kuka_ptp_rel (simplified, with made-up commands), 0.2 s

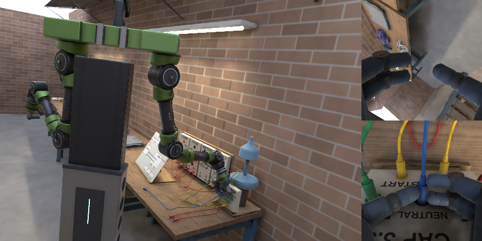R joints 52 9 73 -42 -74 -81, 314 -638 96, 10 -14 -99, 75 66 -2, 7, tips 0 -11 126, 12 13 130, -12 13 130. L joints 59 -4 139 0 -104 -90, 362 504 418, 75 -1 -66, -47 69 -55, 24, tips 0 21 130, 12 -20 131, -12 -20 130. Torso joints 822. Base. Camera -1218 -347 808, 98 1 -19, 4 -99 13

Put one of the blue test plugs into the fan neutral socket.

R: PTP_REL {A1 0.00, A2 -0.03, A3 0.06, A4 0.00, A5 -0.01, A6 -0.01}
R: GRIP(28.1)
R: SET_thumb({thumb_x 0.0, thumb_y -4.8, thumb_z 1.5})
R: SET_index({index_x 0.0, index_y 3.4, index_z 0.4})
R: SET_middle({middle_x 0.0, middle_y 1.6, middle_z 0.7})
L: GRIP(24.6)
